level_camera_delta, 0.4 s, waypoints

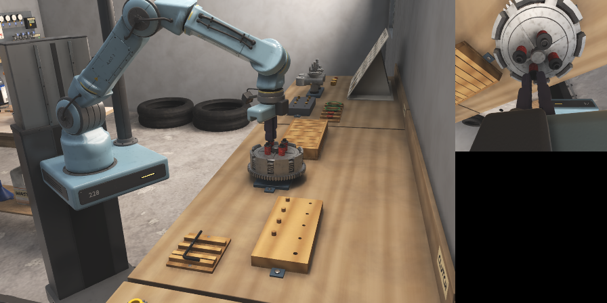R 97 348 1037, 1 100 0, -63 1 -78, 9. Base. Camera 460, -2 35 94, 100 5 0

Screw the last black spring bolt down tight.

R501502496500603500491
